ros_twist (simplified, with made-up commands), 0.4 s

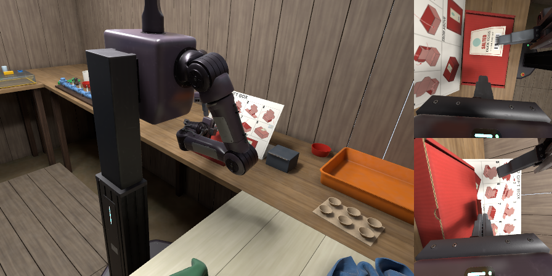R 425 -2 151, 93 17 -33, 34 0 94, 0. L 469 102 192, 0 -21 -98, -100 -2 0, 0. Base. Camera -549 -746 698, 70 57 -44, 65 -75 6

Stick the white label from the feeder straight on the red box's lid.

right_twist: {linear: {x: -0.025, y: 0.056, z: -0.064}, angular: {x: 0.00, y: 0.00, z: 0.00}}
right_gripper: {position: 0.000}
left_twist: {linear: {x: 0.000, y: 0.001, z: 0.000}, angular: {x: -0.01, y: 0.00, z: 0.00}}
left_gripper: {position: 0.000}
cmd_vel: {linear: {x: 0.000, y: 0.000}, angular: {z: 0.000}}
